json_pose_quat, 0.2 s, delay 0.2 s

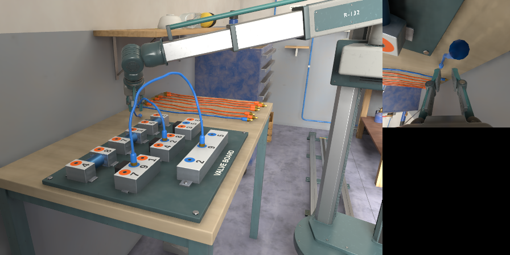R 471 -744 60, -37 -41 -83, 74 -67 0, 24. Base. Camera 1192 42 355, -76 -55 -34, -59 81 0
{"arm": {"position": [0.471, -0.744, 0.060], "rotation": [0.118, 0.876, 0.386, -0.266], "gripper": 0.024}, "base": [0.000, 0.000, 0.000]}

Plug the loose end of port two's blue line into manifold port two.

{"arm": {"position": [0.462, -0.749, 0.053], "rotation": [0.112, 0.884, 0.368, -0.265]}}
